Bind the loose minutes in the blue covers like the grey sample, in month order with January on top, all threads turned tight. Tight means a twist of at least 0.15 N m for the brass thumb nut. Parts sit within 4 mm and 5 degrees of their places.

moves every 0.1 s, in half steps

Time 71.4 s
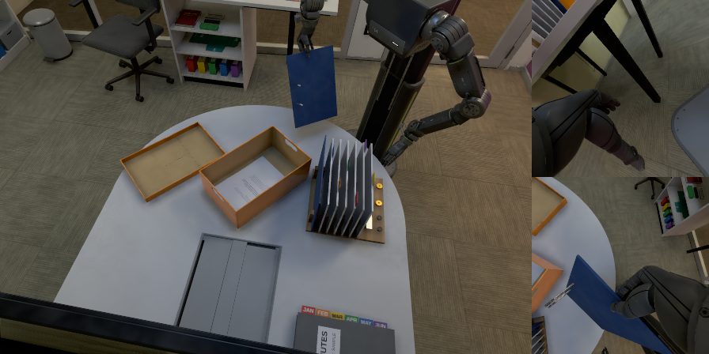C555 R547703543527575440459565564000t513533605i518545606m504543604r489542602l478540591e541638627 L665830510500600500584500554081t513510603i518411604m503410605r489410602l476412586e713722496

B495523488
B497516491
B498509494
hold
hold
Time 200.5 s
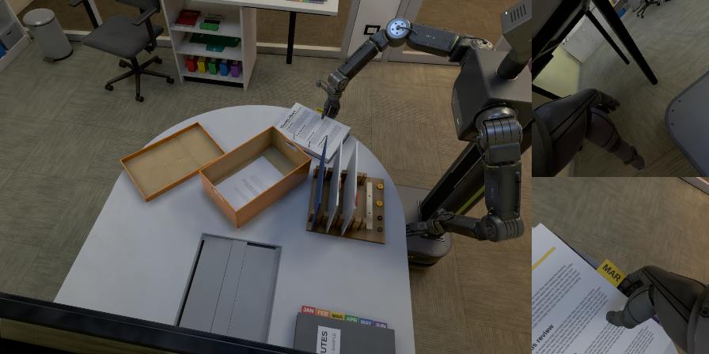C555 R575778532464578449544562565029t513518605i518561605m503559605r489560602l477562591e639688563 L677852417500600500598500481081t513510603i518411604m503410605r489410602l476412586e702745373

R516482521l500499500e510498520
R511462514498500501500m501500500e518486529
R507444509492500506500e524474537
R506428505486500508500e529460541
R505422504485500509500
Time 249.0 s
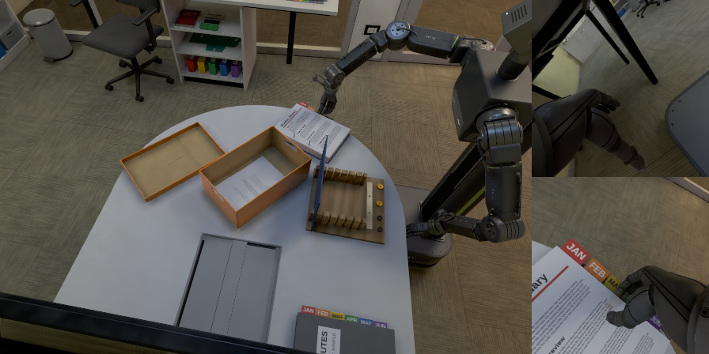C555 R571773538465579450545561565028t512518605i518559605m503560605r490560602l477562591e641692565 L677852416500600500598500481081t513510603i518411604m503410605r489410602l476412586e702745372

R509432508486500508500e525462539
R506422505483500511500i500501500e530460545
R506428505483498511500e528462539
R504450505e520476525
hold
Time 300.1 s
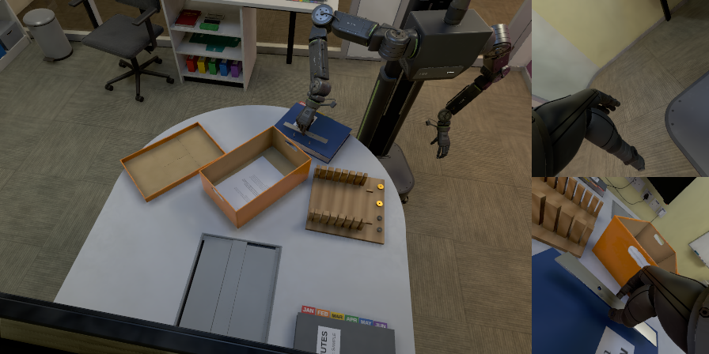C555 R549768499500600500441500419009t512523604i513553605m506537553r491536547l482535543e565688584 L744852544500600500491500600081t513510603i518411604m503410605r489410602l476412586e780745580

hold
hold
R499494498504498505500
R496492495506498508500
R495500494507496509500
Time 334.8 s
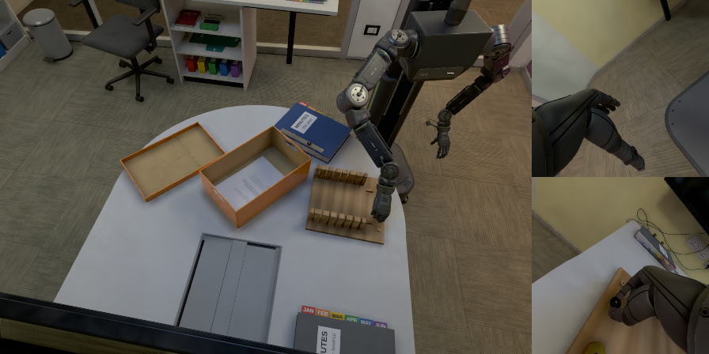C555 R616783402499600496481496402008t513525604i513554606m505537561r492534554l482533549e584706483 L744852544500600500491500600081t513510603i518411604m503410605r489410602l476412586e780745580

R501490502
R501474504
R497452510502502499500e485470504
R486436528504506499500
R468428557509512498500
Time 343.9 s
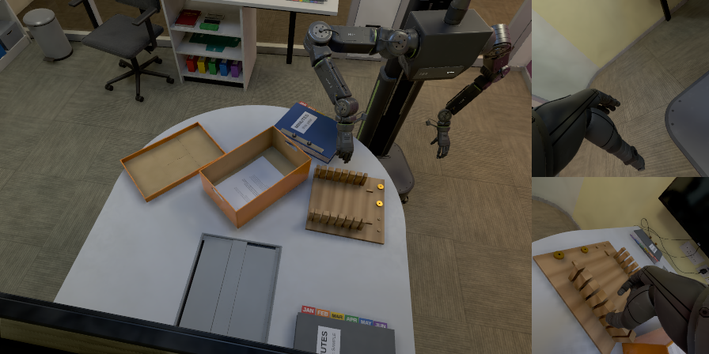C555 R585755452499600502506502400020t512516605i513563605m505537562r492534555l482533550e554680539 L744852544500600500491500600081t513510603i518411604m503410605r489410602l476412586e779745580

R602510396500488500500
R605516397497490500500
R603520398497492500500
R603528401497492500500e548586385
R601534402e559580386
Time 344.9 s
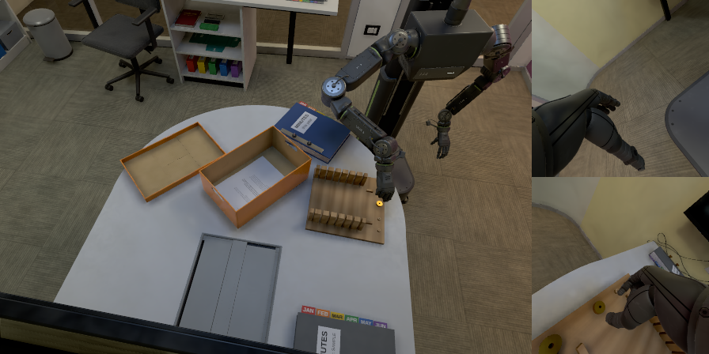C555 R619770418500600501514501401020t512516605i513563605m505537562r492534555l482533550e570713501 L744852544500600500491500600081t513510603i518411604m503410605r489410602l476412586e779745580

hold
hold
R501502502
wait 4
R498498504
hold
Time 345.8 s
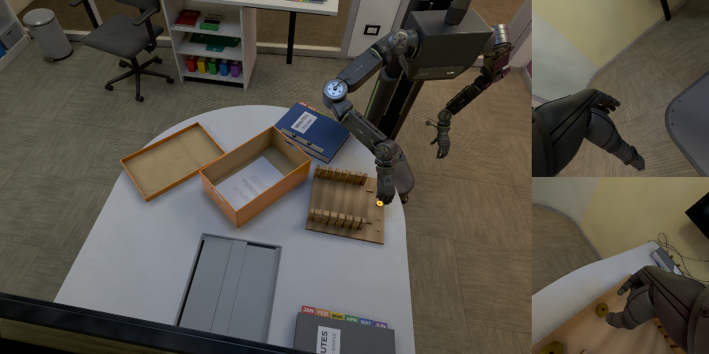C555 R620772418499600500514500401020t512516605i513563605m505537562r492534555l482533550e572715500 L744852544500600500491500600081t513510603i518411604m503410605r489410602l476412586e779745580

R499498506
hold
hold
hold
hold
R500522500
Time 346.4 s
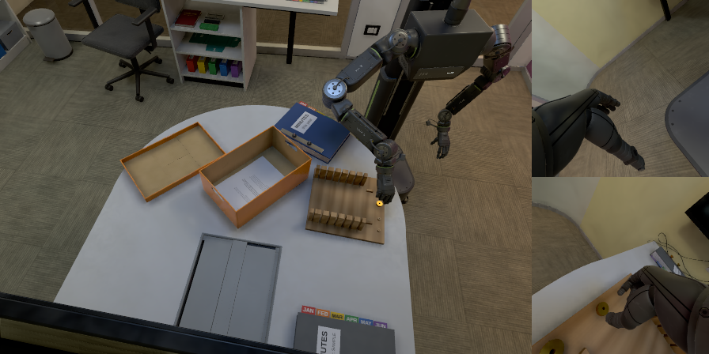C555 R620772418499600500514500401020t512516605i513563605m505537562r492534555l482533550e571715500 L744852544500600500491500600081t513510603i518411604m503410605r489410602l476412586e779745580

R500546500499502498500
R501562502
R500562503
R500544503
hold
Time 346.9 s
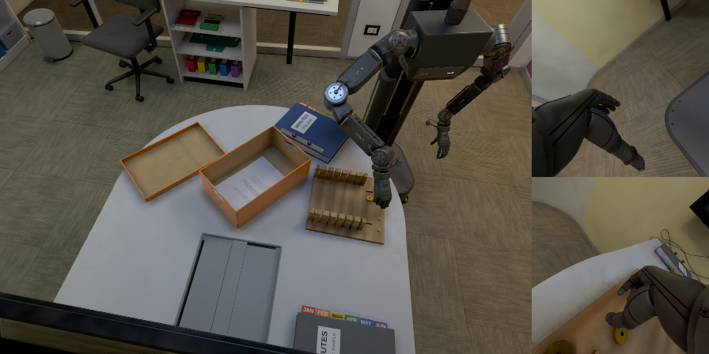C555 R620782418500600500513500401020t512516605i513563605m505537562r492534555l482533550e573719500 L744852544500600500491500600081t513510603i518411604m503410605r489410602l476412586e779745580

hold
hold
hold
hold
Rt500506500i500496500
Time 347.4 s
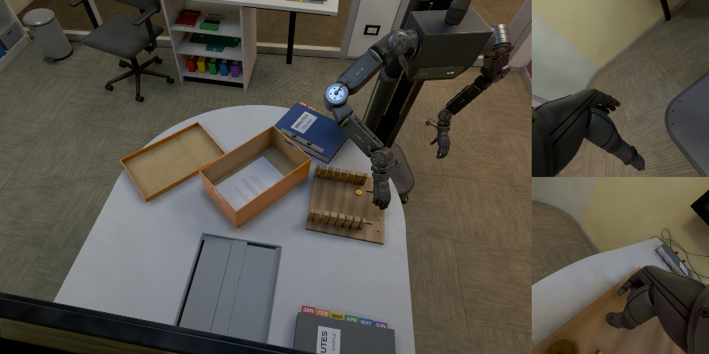C555 R620783418500600500513500401020t512516605i513563605m505537562r492534555l482533550e574720500 L744852544500600500491500600081t513510603i518411604m503410605r489410602l476412586e779745580

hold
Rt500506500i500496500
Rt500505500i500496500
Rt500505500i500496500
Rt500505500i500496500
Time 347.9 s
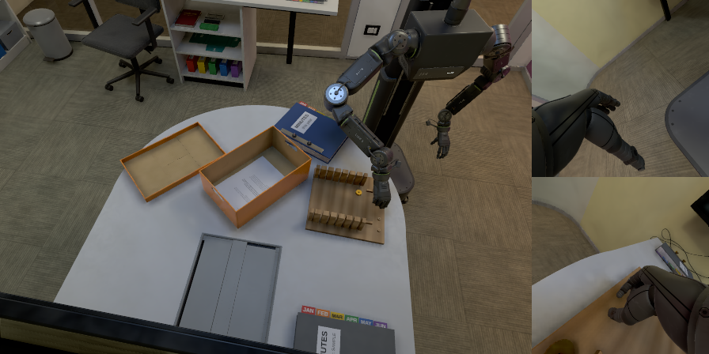C555 R620783418500600500513500401009t513525605i513557605m505537562r492534555l482533550e574719500 L744852544500600500491500600081t513510603i518411604m503410605r489410602l476412586e779745580

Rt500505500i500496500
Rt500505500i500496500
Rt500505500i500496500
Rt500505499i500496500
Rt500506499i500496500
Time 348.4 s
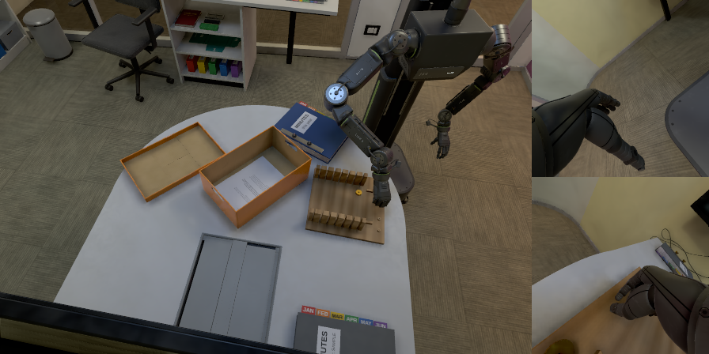C555 R620783418500600500513500401000t513532605i513551605m505537562r492534555l482533550e574719500 L744852544500600500491500600081t513510603i518411604m503410605r489410602l476412586e779745580

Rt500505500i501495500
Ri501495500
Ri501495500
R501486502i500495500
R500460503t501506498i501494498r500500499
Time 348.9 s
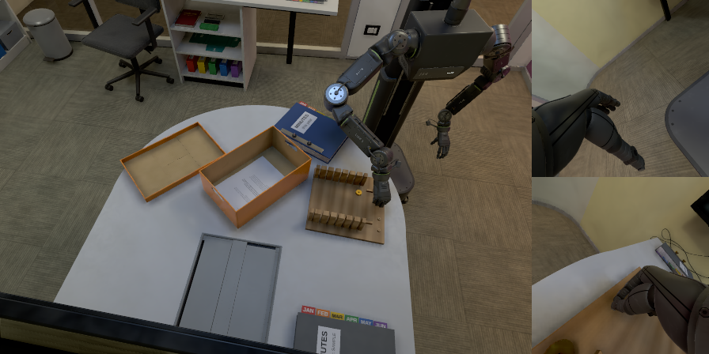C555 R620783418500600500513500401000t513536605i514546606m505537562r492534555l482533550e574719500 L744852544500600500491500600081t513510603i518411604m503410605r489410602l476412586e779745580

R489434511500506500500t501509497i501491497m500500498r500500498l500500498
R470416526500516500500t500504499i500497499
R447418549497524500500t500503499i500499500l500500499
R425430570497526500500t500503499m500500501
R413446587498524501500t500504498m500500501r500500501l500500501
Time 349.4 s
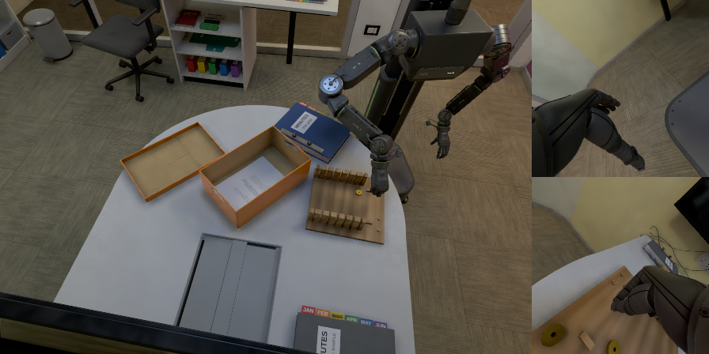C555 R613770423500600498503498400000t512535605i514544606m505537560r492534554l482533548e566712506 L744852544500600500491500600081t513510603i518411604m503410605r489410602l476412586e779745580

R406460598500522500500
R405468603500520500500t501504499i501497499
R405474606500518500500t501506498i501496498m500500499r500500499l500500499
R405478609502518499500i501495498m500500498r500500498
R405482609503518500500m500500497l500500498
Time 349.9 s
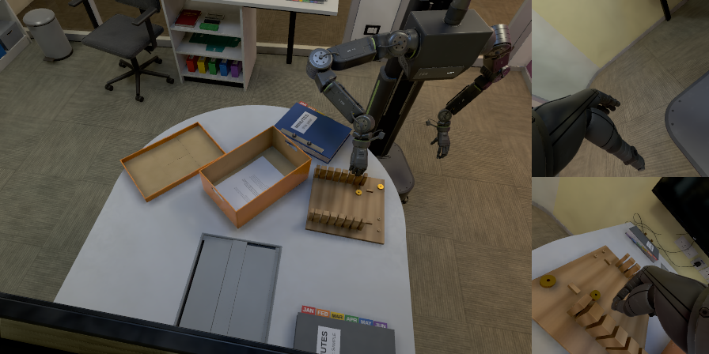C555 R595763442500600497490497401000t512536604i514545606m505537560r492534553l482533548e555696525 L744852544500600500491500600081t513510603i518411604m503410605r489410602l476412586e779745580

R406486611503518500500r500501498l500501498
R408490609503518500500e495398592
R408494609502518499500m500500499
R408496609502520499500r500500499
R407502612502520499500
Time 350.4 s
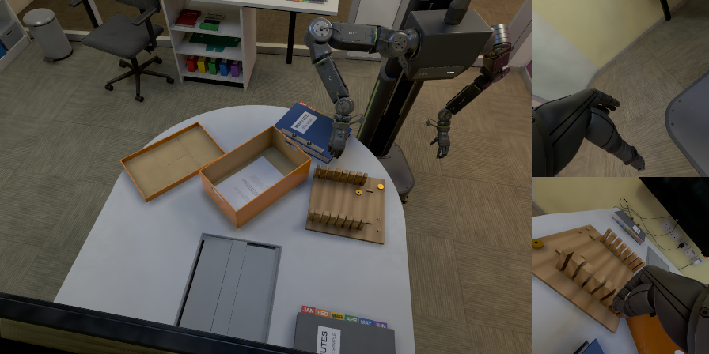C555 R576761463500600498477498403000t512536604i514545606m505537558r492535551l482534546e554676543 L744852544500600500491500600081t513510603i518411604m503410605r489410602l476412586e779745580

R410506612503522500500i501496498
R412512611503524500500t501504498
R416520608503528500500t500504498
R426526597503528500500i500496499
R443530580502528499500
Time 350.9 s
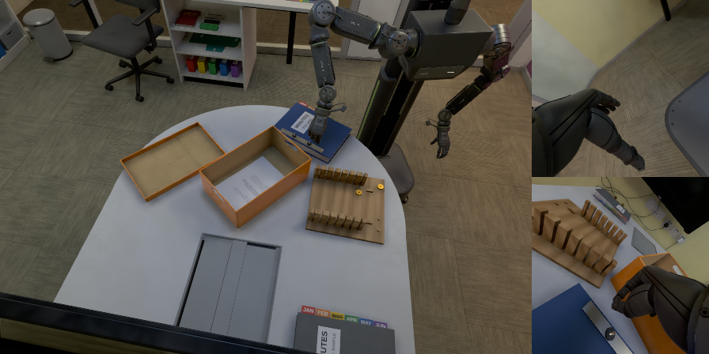C555 R559764484500600499462499408000t512536604i515545605m505537557r492534551l482534546e558667557 L744852544500600500491500600081t513510603i518411604m503410605r489410602l476412586e779745580

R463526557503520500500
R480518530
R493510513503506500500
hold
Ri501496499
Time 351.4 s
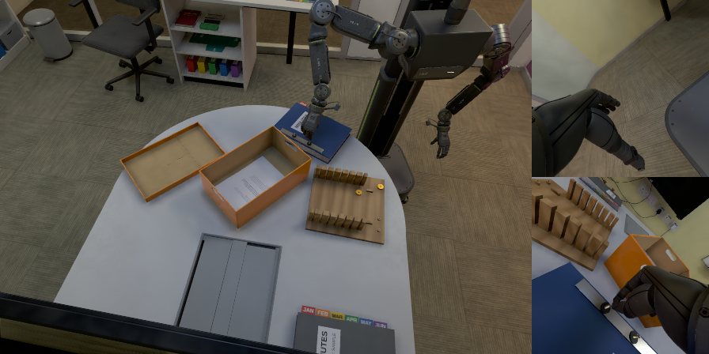C555 R554768491500600500453500412000t512536604i514545606m505537557r492534551l482534546e558668561 L744852544500600500491500600081t513510603i518411604m503410605r489410602l476412586e779745580

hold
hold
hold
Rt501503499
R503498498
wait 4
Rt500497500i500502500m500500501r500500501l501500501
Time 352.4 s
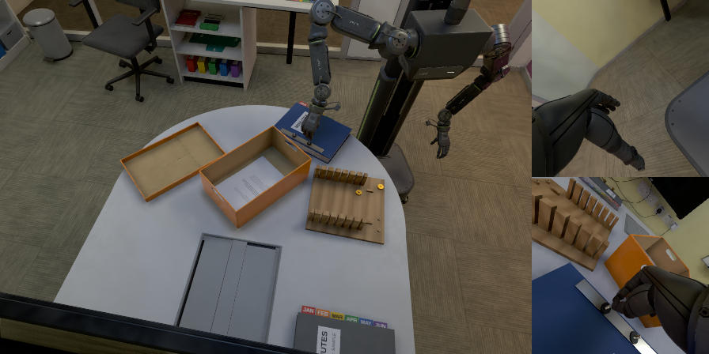C555 R555768491500600500453500412000t512535604i515545606m505537557r492534551l482534546e558668561 L744852544500600500491500600081t513510603i518411604m503410605r489410602l476412586e779745580

Rt500487501i499512501m500500503r500500502l501499502
Rt500480500i498519500m500500505r500500503l500499503
Rl500499502
Rm500500502r500500502
Rl500500501
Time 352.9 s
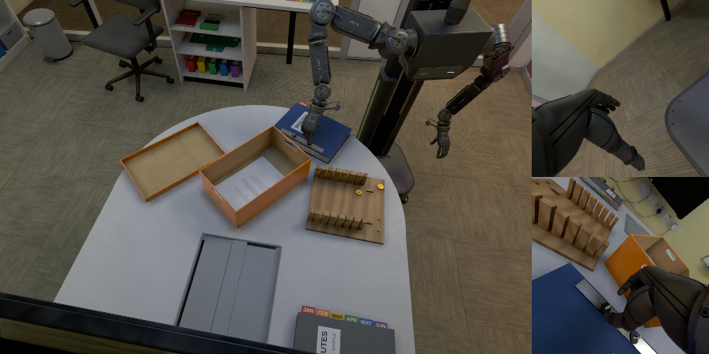C555 R555768491500600500453500412022t512516604i513563606m505537562r492534554l482533549e558668561 L744852544500600500491500600081t513510603i518411604m503410605r489410602l476412586e779745580

Rt500499500i500500499
R503498498500498500500i500499500
R518494481500490500500t500501500
R538488461500480500500
R564482433500468500500
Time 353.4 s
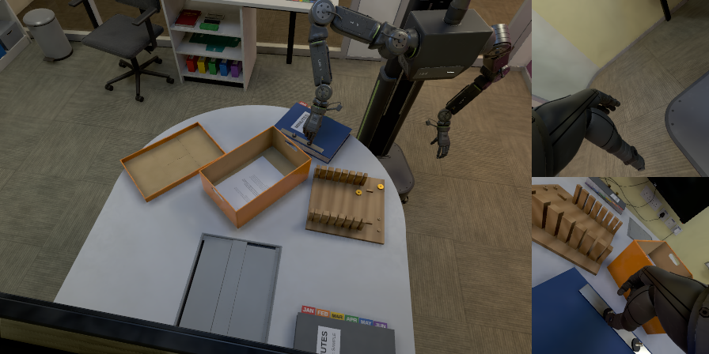C555 R557767487500600500459500409021t512516604i513563606m505537562r492534555l482533550e558668559 L744852544500600500491500600081t513510603i518411604m503410605r489410602l476412586e779745580

R584476412500458500500
R596476398500452500500
R601478392500450500500
R602482391500448500500
R603484388500448497500
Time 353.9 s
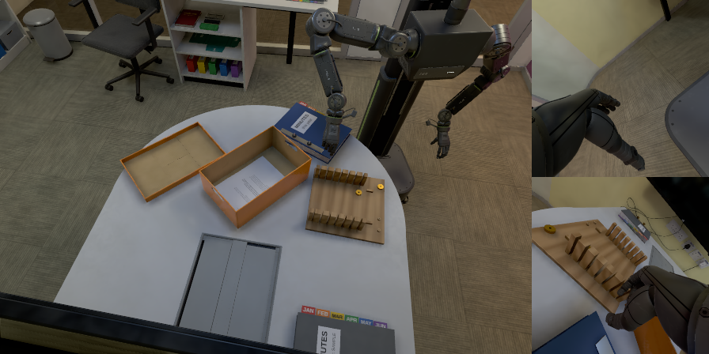C555 R575763468499600501489501401021t512516604i513563606m505537562r492534555l482533550e555670545 L744852544500600500491500600081t513510603i518411604m503410605r489410602l476412586e779745580

R602488386500448497500
R599490386499448498500
R596494388499448498500
R591496392499446498500
R585500397499446498500
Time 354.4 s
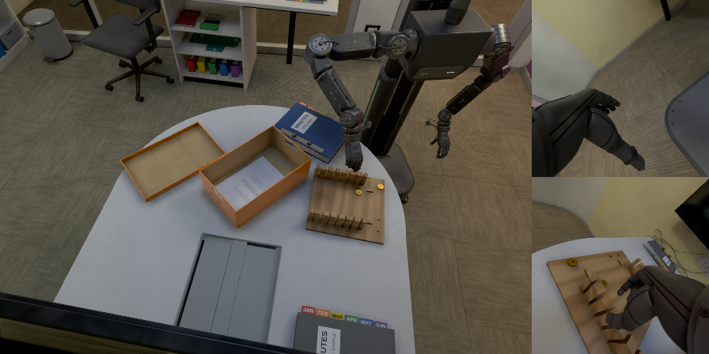C555 R594762446500600502524502403021t512516604i513563606m505537562r492534555l482533550e554688530 L744852544500600500491500600081t513510603i518411604m503410605r489410602l476412586e779745580

R579502403497446500500
R573506411497446500500
R564510420497446500500
R555512430497446500500
R543514441497446500500
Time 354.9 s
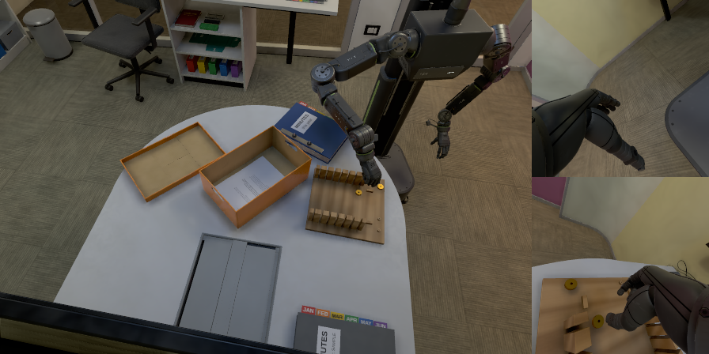C555 R607763430500600501557501418021t512516604i513563606m505537562r492534555l482533550e561709515 L744852544500600500491500600081t513510603i518411604m503410605r489410602l476412586e779745580

R531516456497446500500
R518520468497446500500
R503522485497446500500
R488524501497448500500
R472526519497448500500
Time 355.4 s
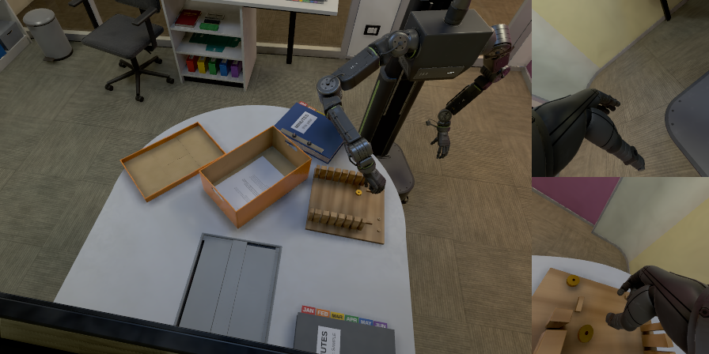C555 R609768425500600500582500443021t512516604i513563606m505537562r492534555l482533550e568716507 L744852544500600500491500600081t513510603i518411604m503410605r489410602l476412586e779745580

R462526532499450498500
R458524537499456498500e493496508
R464520535499466498500
R476512524499478498500
R487504515500488500500
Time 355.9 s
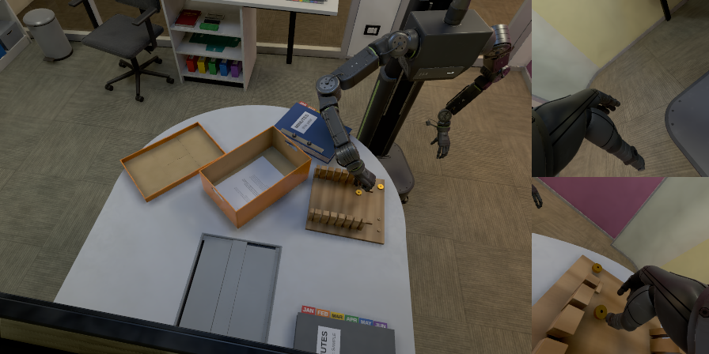C555 R602772431501600500593499465021t512516604i513563606m505537562r492534555l482533550e567717508 L744852544500600500491500600081t513510603i518411604m503410605r489410602l476412586e779745580

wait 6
R500498503
hold
hold
R500524503
R498550501500500503500
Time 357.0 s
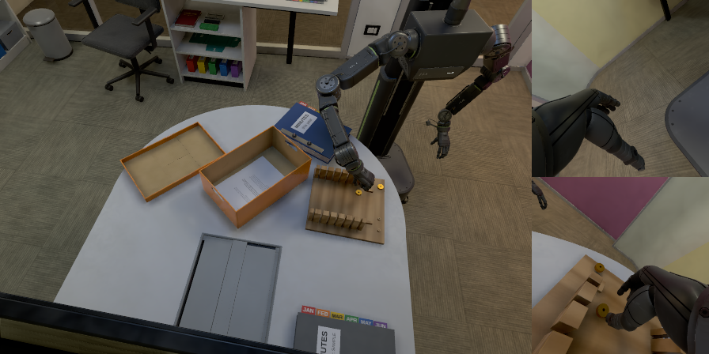C555 R601773431501600500594499466021t512516604i513563606m505537562r492534555l482533550e567717508 L744852544500600500491500600081t513510603i518411604m503410605r489410602l476412586e780745580

R500566500
R500564500
R501546502
R500526503
hold
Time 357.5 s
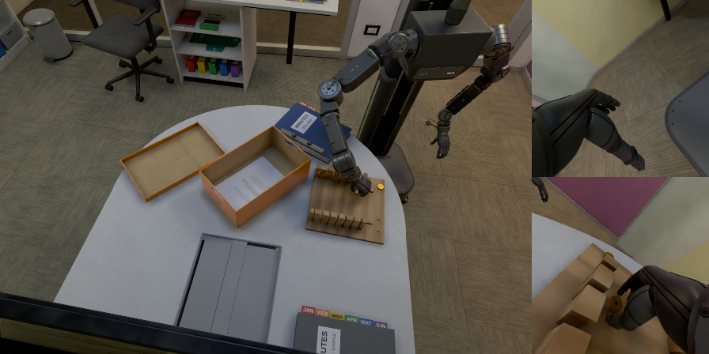C555 R601783431500600500594500466021t512516604i513563606m505537562r492534555l482533550e570721507 L744852544500600500491500600081t513510603i518411604m503410605r489410602l476412586e780745580

hold
hold
hold
R503498500t500504501i500494500
R502498499
R503498498t500504500i500493499
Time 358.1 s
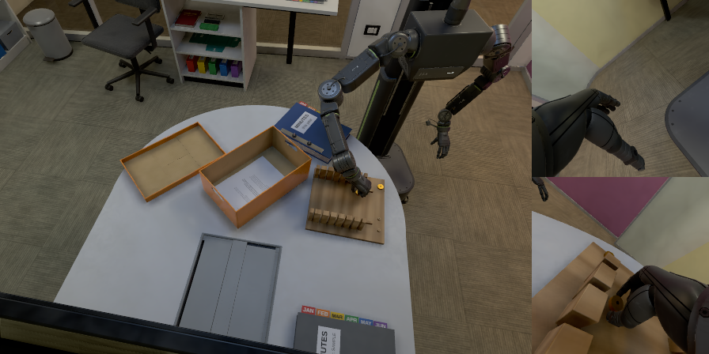C555 R601784431500600500594500466016t512519605i513558606m505537562r492534555l482533550e570721507 L744852544500600500491500600081t513510603i518411604m503410605r489410602l476412586e780745580

Rt500505500i500493500
Rt500505500
Rt500505500i500495500
Rt500504499i500496499
Rt501508498i501492497m500500498r500500498l500500498
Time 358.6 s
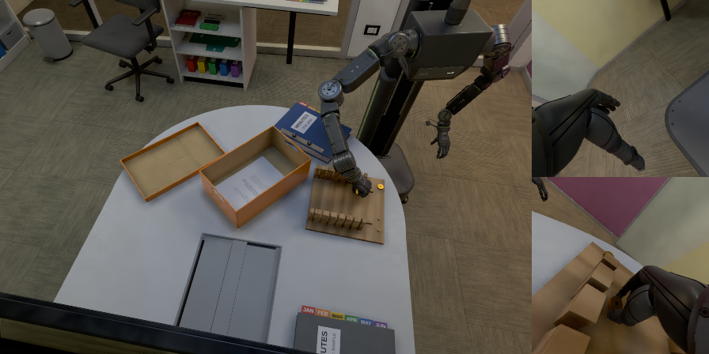C555 R601784431500600500594500466011t512522605i513553606m505537562r492534555l482533550e570722507 L744852544500600500491500600081t513510603i518411604m503410605r489410602l476412586e780745580

Rt501511497i502489496m500500497l501500498
Rr500500498
R500494503t501513497i502489497m500500497r500500498l501501498
R500470503r500500498
R502442503m500500497r500500498l500500498
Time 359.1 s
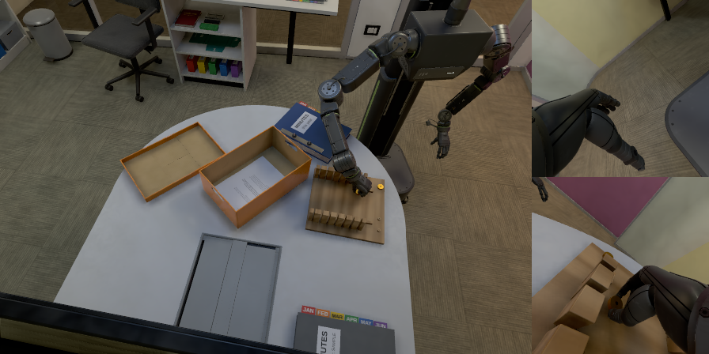C555 R601782431500600500594500466009t512523605i513553606m505537558r492534551l483534547e570721507 L744852544500600500491500600081t513510603i518411604m503410605r489410602l476412586e780745580

R511414504500504500500
R526400510499510498500t502512497i501488496m500500497r499500498l500500498
R555414518499524498500
R578438529499538498500m500500498r500500498l500500498
R583464545500546497500
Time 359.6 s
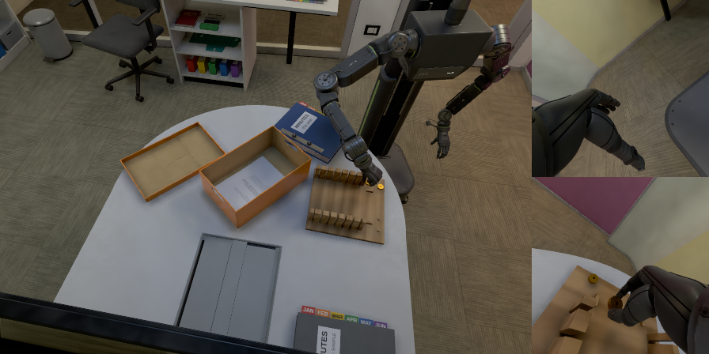C555 R609767433499600499589500454009t512523605i513553605m506537554r492534549l482533544e565714511 L744852544500600500491500600081t513510603i518411604m503410605r489410602l476412586e780745580

R568478561500550497500m500501498r500501498l500501499
R535486582499552496500
R503490602499554496500
R470492614500552497500
R446494623500550497500
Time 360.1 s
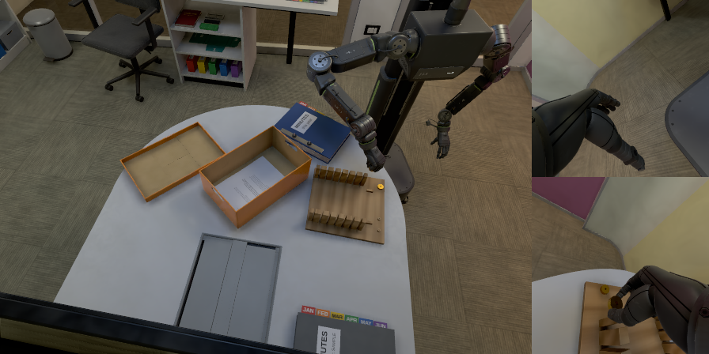C555 R612765450500600499567499426010t512523605i513553605m506538553r492535547l482534543e557701523 L744852544500600500491500600081t513510603i518411604m503410605r489410602l476412586e780745580

R427496622500548497500
R415498619500546497500e494346578
R404498615502544499500e505374585
R396500608503542498500
R386504601502542499500
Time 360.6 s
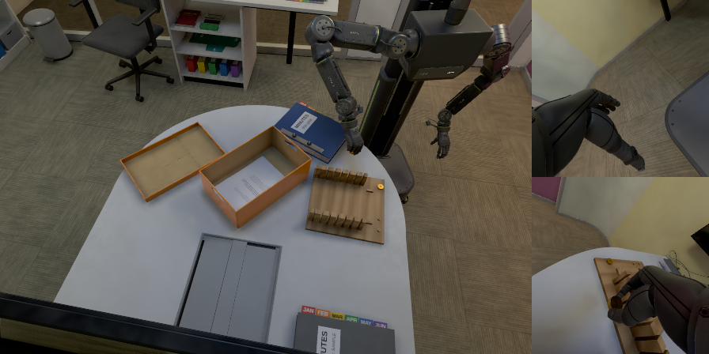C555 R594764472500600498542498409010t512523605i513553605m506538553r492535547l482534543e555674539 L744852544500600500491500600081t513510603i518411604m503410605r489410602l476412586e779745580

R380506593502542499500
R372508583502542499500
R371510575503542500500
R366510563503542500500
R368510551501540502500
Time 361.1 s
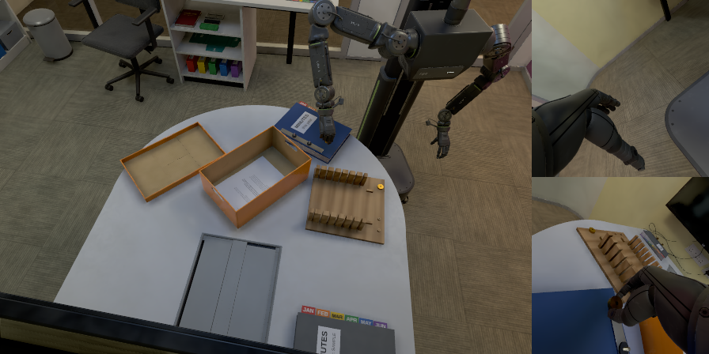C555 R569766487501600499515499401010t512523605i513553605m506538553r492535547l482534543e558667556 L744852544500600500491500600081t513510603i518411604m503410605r489410602l476412586e779745580

R384508539501536502500
R407506527501528502500
R441504515501518502500
R468502507501510502500
hold
